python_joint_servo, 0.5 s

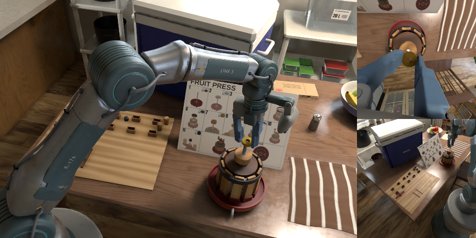R joints 57 36 75 -8 65 154, 364 -563 1031, -6 -12 -99, -47 -87 14, 32. Torso joints 143. Base. Camera -298 -365 1706, 74 4 -67, 7 -100 2
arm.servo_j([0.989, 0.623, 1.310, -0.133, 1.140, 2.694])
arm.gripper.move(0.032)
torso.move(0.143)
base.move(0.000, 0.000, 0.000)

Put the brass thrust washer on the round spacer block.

arm.servo_j([0.985, 0.638, 1.323, -0.140, 1.123, 2.703])
arm.gripper.move(0.000)
